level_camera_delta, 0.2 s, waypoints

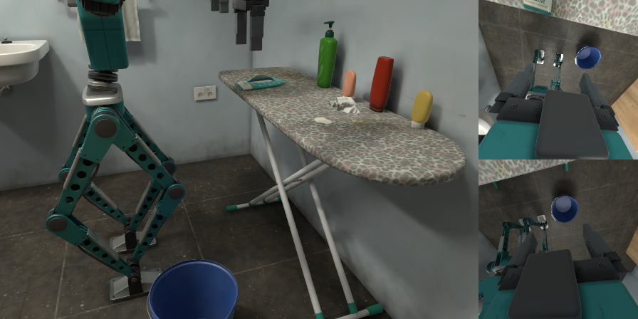R 21 120 867, 0 100 0, 32 0 -95, 94. L -65 62 1215, 0 100 0, 33 0 -95, 94. Camera 1113, 0 45 89, 100 0 0

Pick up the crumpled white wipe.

hold
